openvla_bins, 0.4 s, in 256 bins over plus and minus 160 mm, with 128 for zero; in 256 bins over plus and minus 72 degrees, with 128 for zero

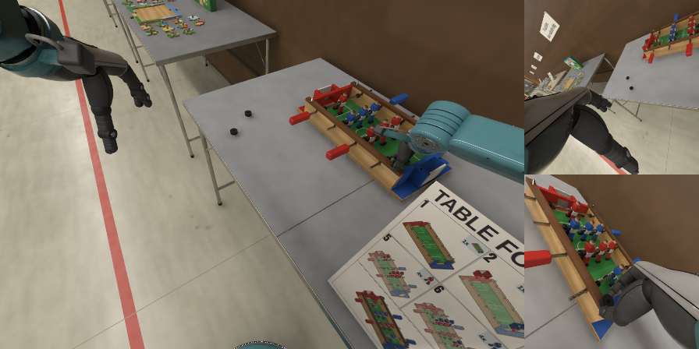R 357 -29 616, -1 63 77, 62 -61 50, 10, tips 14 28 124, 15 62 125, 7 45 63. L -214 -87 377, 0 65 76, -8 76 -65, 96, tips 15 12 123, 21 -106 124, 4 -106 125. Base. Camera 556, 0 -63 -77

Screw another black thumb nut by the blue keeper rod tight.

128 129 127 128 163 170 0 128 128 128 128 128 128 128 128 128 128 128 128 128 128 128 255 128 128 128 128 128 128 128 128 128 128 128 128
